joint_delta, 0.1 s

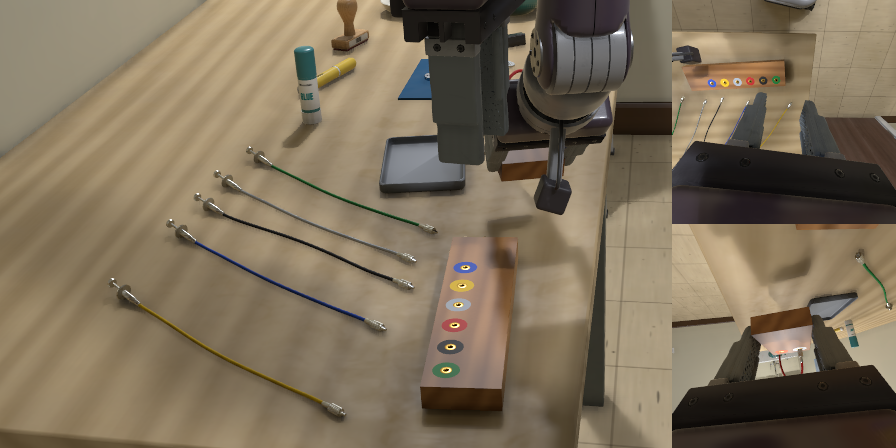R joints -12 54 47 76 74 -47 -1, 466 -263 77, 38 -64 -67, 88 48 4, 59. L joints -23 31 22 100 0 27 23, 413 39 223, 0 0 -100, 0 100 0, 40. Torso joints 847. Camera 189 667 489, 42 -79 -44, -90 -42 -10

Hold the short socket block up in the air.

R504445603540282408587486 L500500500500499499501500
